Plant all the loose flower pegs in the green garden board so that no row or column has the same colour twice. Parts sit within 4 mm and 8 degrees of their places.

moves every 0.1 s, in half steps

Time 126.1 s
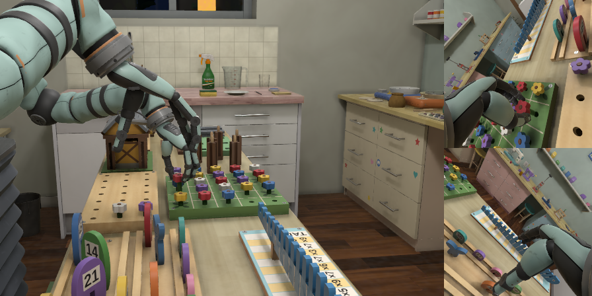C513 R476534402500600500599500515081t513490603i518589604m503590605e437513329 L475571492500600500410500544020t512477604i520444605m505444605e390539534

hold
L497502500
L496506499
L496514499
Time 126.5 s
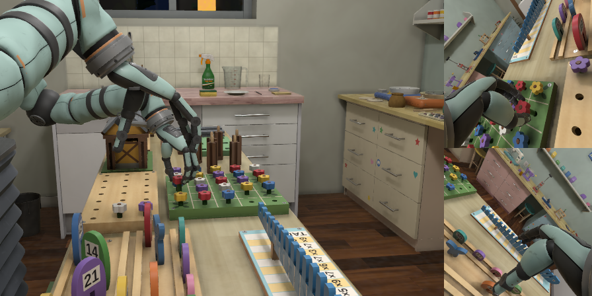C513 R476534402500600500599500515081t513490603i518589604m503590605e437513329 L475572492500600500410500544020t512477604i520444605m505444605e390539534

L497520500
L497520500
L498518499
L498510499
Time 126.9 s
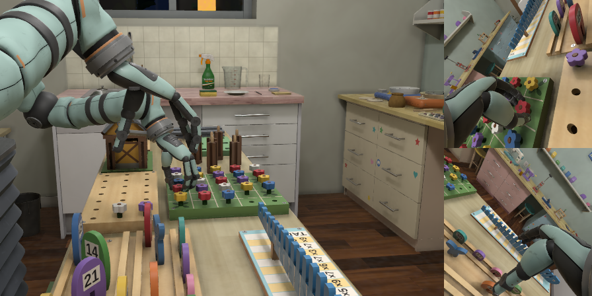C513 R476534402500600500599500515081t513490603i518589604m503590605e437513329 L475577492500600500410500544020t512477604i520444605m505444605e388540533

hold
hold
Lt500492498i499504499m500503499
L500498500t500497500i500501500m500501500
Lt500501500i500499500m500499500
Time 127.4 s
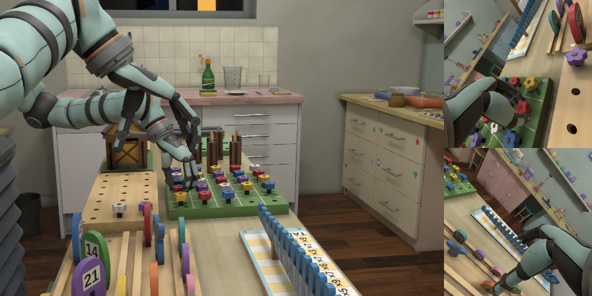C513 R476534402500600500599500515081t513490603i518589604m503590605e437513329 L475577492500600500410500544020t512477604i520444605m505444605e388541533

Lt500501500i500499500m500499500
Lt500502500i500498500m500498500
L497494500t500502500i500497500m500497500
L497486500t501506500i500494500m500494500
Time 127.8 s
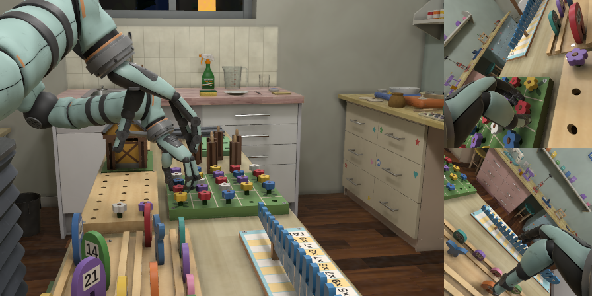C513 R476534402500600500599500515081t513490603i518589604m503590605e437513329 L475577492500600500410500544025t511479605i520442605m505442605e388540533

L497478498
L490466490
L480460479
L461472458
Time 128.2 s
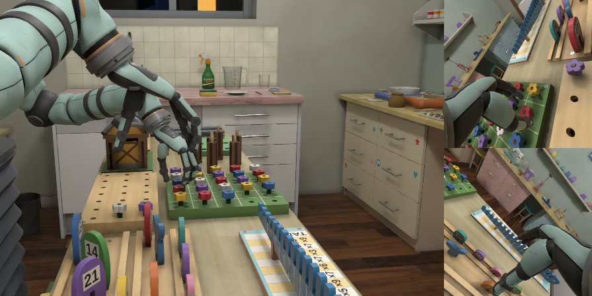C513 R476534402500600500599500515081t513490603i518589604m503590605e437513329 L474572490500600500410500544035t512484605i520437605m505437605e389540534

L441488437500502500500
L434494427e473528469
L431496425499502502500e472530463
L432498426499502502500e473528462
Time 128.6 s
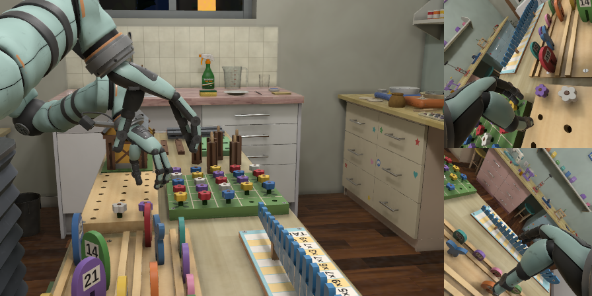C513 R476534402500600500599500515081t513490603i518589604m503590605e437513329 L461569477500600500410500544035t512484605i520437605m505436605e383545528

L438504432500504500500
L454516451
L470528469
L486530485
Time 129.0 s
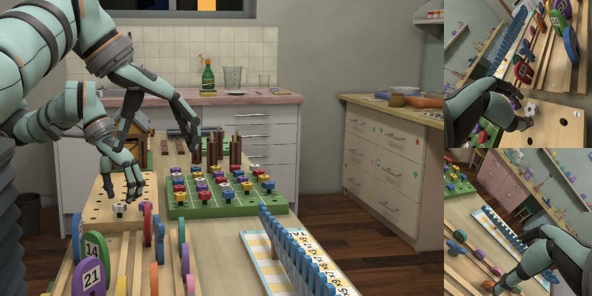C513 R476534402500600500599500515081t513490603i518589604m503590605e437513329 L449573463500600500411500546035t512484605i520437605m505436605e377550522

L495522497
L499510502
hold
hold
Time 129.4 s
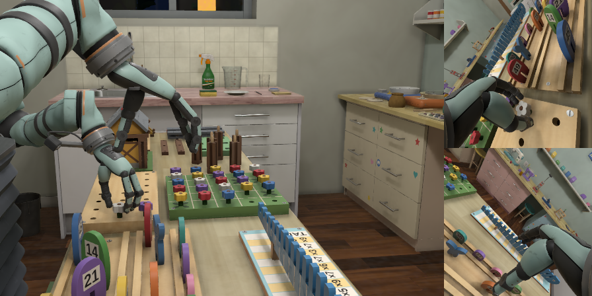C513 R476534402500600500599500515081t513490603i518589604m503590605e437513329 L449576463500600500411500546035t512484605i520437605m505436605e375550522

L497498500t500495500i500503500m500502500
L497500500t500490500i500509500m500508500
Lt500488500i500512500m500512500
Lt500494500i500506500m500511500
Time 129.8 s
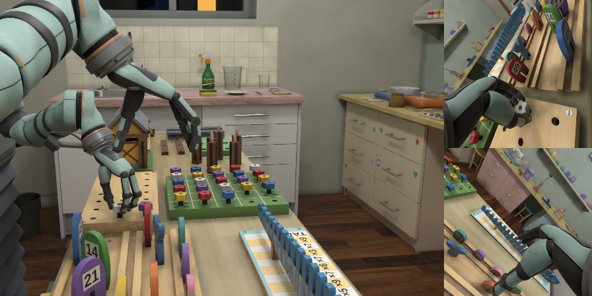C513 R476534402500600500599500515081t513490603i518589604m503590605e437513329 L449577463500600500411500546021t512478605i520444606m505444606e375550522

Lt500499500i500501500m500500499
L499494502t501494498i499502499m500500499
L499488502t501488496i499504498m500501498
L498478499t501491497i499504499m500503499
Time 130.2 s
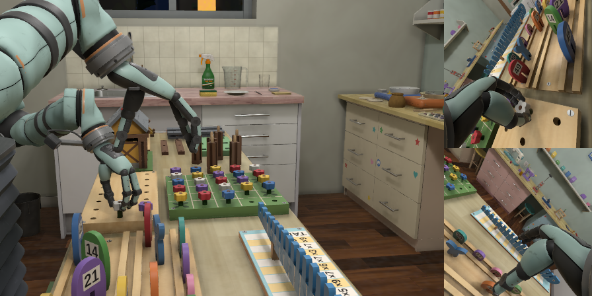C513 R476534402500600500599500515081t513490603i518589604m503590605e437513329 L449575463500600500411500546020t513476604i520444605m505443605e375550522

L498458499t501491498i499505499m500505499
L505444503i499506499
L531442512500498500500
L558448521500496500500
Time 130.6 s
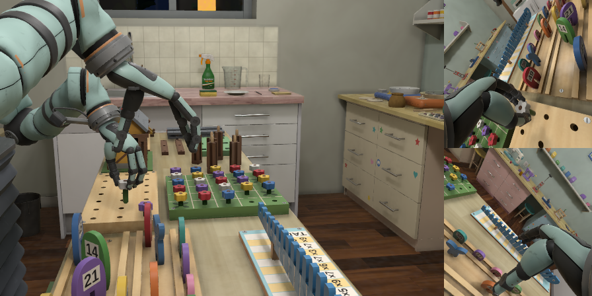C513 R476534402500600500599500515081t513490603i518589604m503590605e437513329 L454564464500600500411500545020t513477605i520445606m505444605e382549522

L581470527500494500500t501490497
L592490532500494500500t501489497
L595496535500494500500t501488497i499506498m500505498
L595496535501494498500
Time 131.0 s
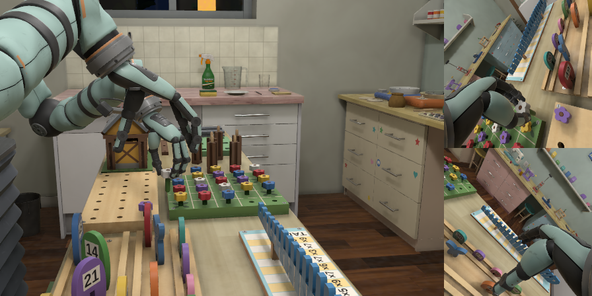C513 R476534402500600500599500515081t513490603i518589604m503590605e437513329 L474562471499600500409499541020t513477604i520445606m505444605e396543522

L596496533501494498500
L596498533500494497500
L595498535500494497500
L595498535501494498500
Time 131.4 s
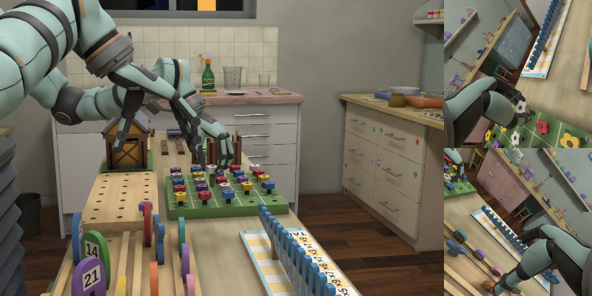C513 R476534402500600500599500515081t513490603i518589604m503590605e437513329 L494562478499600499407499538020t513477605i520445605m506444605e410536520

L594502534501494498500
L588508532500494497500
L563522525502494497500
L536536515502496497500
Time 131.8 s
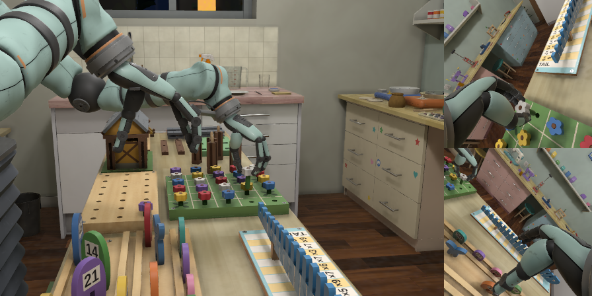C513 R476534402500600500599500515081t513490603i518589604m503590605e437513329 L513566484499600500406499534020t513477605i520445605m506444605e421528515

L516534509
L502524504
L497512500
hold
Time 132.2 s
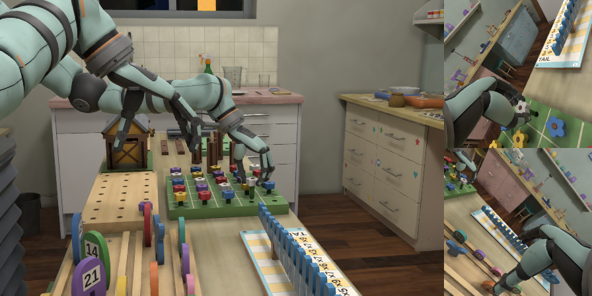C513 R476534402500600500599500515081t513490603i518589604m503590605e437513329 L514571485500600500406500533020t513477605i520445605m506444605e422528514

hold
hold
L497500500
L497506500500502500500
L497514500500504500500
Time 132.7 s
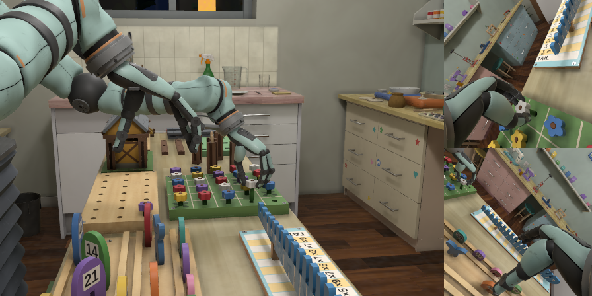C513 R476534402500600500599500515081t513490603i518589604m503590605e437513329 L514572485500600500406500534020t513477605i520445605m506444605e422528513

L499518502
L499520502500502500500
L497518500
hold
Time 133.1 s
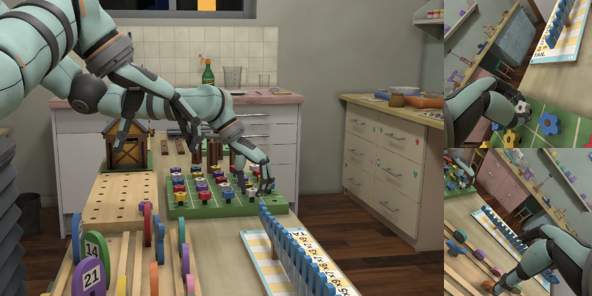C513 R476534402500600500599500515081t513490603i518589604m503590605e437513329 L515577485500600500407500536020t513477605i520445605m506444605e422528512

L497500500
hold
hold
Lt500491498i500504499m500504498
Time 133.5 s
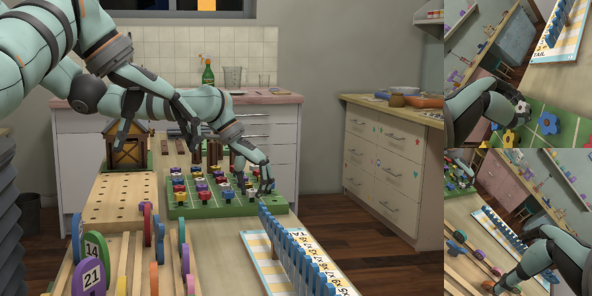C513 R476534402500600500599500515081t513490603i518589604m503590605e437513329 L514577485500600500407500535020t513477605i520445605m506444605e422528512

L497498500t500497500i500501500m500501500
Lt500501500i500499500m500499500
Lt500501500m500499500
Lt500502500i500498500m500498500
L499494502t500502500i500497500m500497500
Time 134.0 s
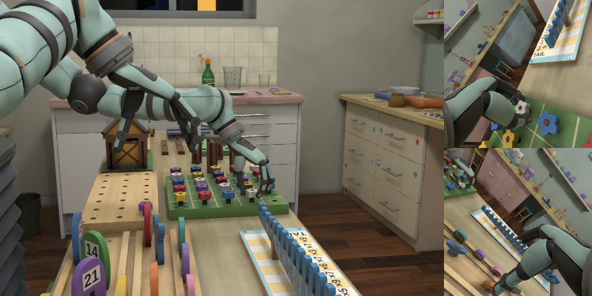C513 R476534402500600500599500515081t513490603i518589604m503590605e437513329 L514577485500600500407500535023t512479605i520443605m506442605e422528512

L499484502t500506500i500494500m500494500
L496474499i500494500
L480466493500502500500
L460462487
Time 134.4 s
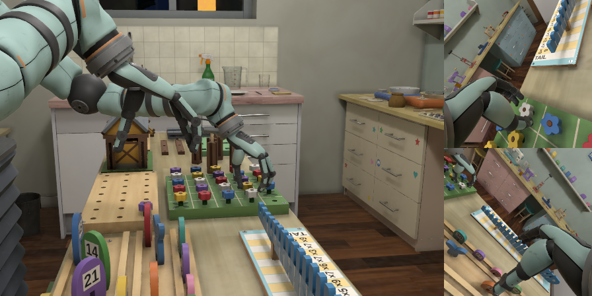C513 R476534402500600500599500515081t513490603i518589604m503590605e437513329 L513573485500600500407500536034t512484605i520437605m506437605e421529514

L434472476498504499500
L411488467500506500500
L400496462499506502500
L395498461499506502500
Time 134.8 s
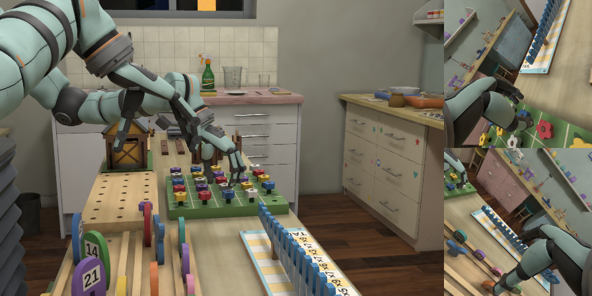C513 R476534402500600500599500515081t513490603i518589604m503590605e437513329 L495569478501600500408500539035t512485605i520436605m506436605e409537519

L395500461499508502500e433540505
L397500460499508502500
L398498461499506502500
L403502464499506502500
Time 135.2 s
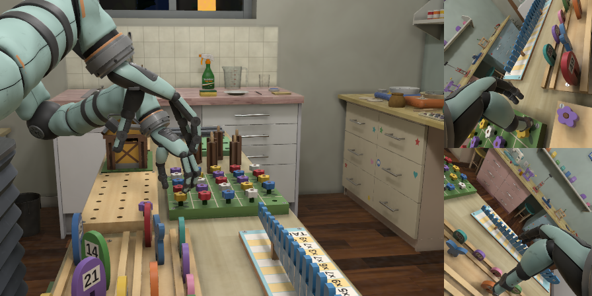C513 R476534402500600500599500515081t513490603i518589604m503590605e437513329 L476569470501600500410501543035t512485605i520436605m506436605e394545520

L423516471
L449530479500504503500
L475530490
L492522497500502500500
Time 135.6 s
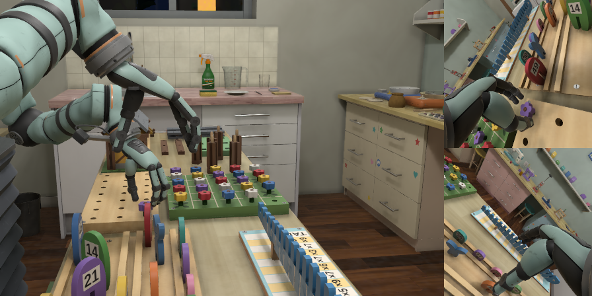C513 R476534402500600500599500515081t513490603i518589604m503590605e437513329 L461575465500600500411500546035t512485605i520436605m506436605e385549519

L497512500
hold
hold
hold
L500498500t501492500i500506500m500506500
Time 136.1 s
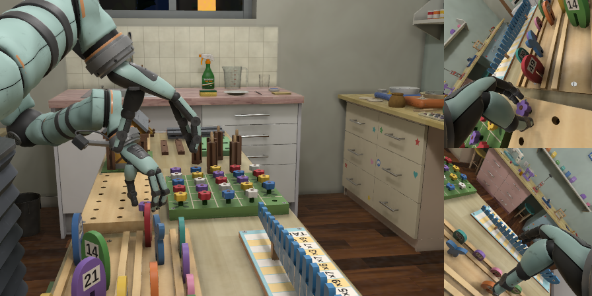C513 R476534402500600500599500515081t513490603i518589604m503590605e437513329 L461576465500600500412500547035t512485605i520436605m506436605e384549520

L500500500t501487500i500512500m500511500
Lt500493500i500512500m500512500
Lt500494500i500506500m500505500
Lt500495498i499502499m500501499
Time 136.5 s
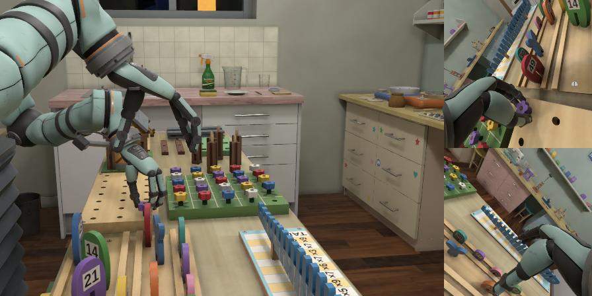C513 R476534402500600500599500515081t513490603i518589604m503590605e437513329 L461577465500600500412500547021t513479605i521445606m506445606e384549520

L497496500t501490497i499502498m500501498
L497488500t501486496i499505498m499504498
L499476502
L500458500500498500500t501489497m500506498
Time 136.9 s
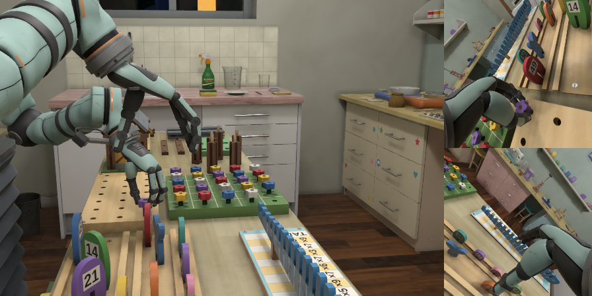C513 R476534402500600500599500515081t513490603i518589604m503590605e437513329 L461575465500600500412500547020t513476605i521444605m505444605e385549520

L503444502500496500500i499507498
L531442512500490500500
L558448521500482500500
L581468527500478500500
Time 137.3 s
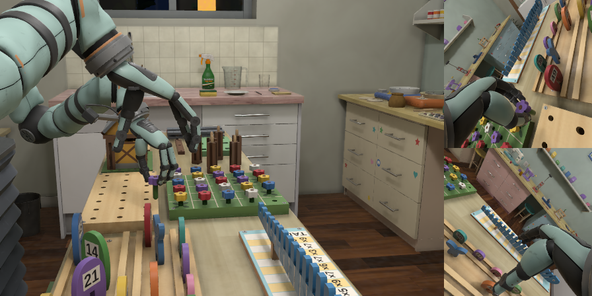C513 R476534402500600500599500515081t513490603i518589604m503590605e437513329 L468563467500600500408500539019t513477605i521445605m506444605e393546518

L593488531500474500500
L596496533501472498500
L595498535501472498500
L595498535501474498500
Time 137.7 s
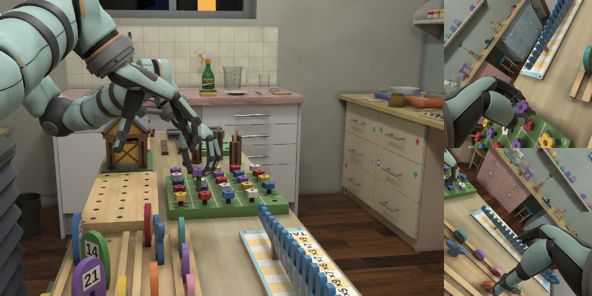C513 R476534402500600500599500515081t513490603i518589604m503590605e437513329 L490562474499600500402499520019t513477605i521445605m506444605e407541514

L595498535500474497500
L596496533500472497500
L596498533501472498500
L594500534502474497500
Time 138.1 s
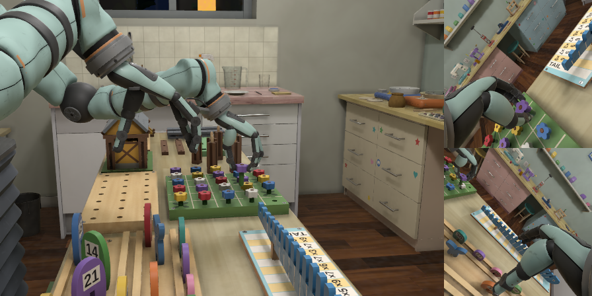C513 R476534402500600500599500515081t513490603i518589604m503590605e437513329 L509562480499600499400499502019t513477605i521445605m506444605e421531509

L588506532502474497500
L563522525501480498500
L537536516501488496500
L516532509501494496500
